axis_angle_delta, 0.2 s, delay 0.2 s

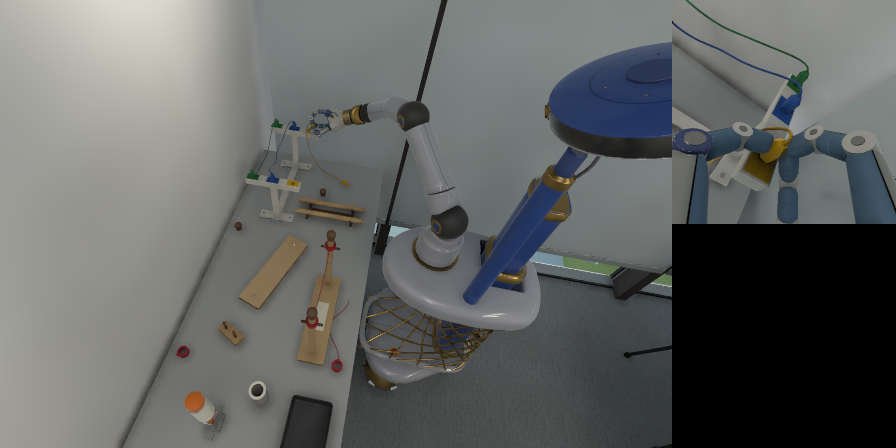R 611 -433 233, 92 4 -40, 10 -99 14, 8, tips 0 -19 132, 9 4 129, -3 7 128. Base. Camera 305 785 1175, 9 -62 -78, -98 -20 5

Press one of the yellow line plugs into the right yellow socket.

position: -0.1 -0.2 -1.2; rotation: -0.32 0.94 -0.16 0.4; gripper: 0.0; thumb: 0.0 1.9 -1.2; index: -1.8 -1.0 -1.7; middle: 1.3 -1.2 -1.5
base: 0.0 0.0 0.0
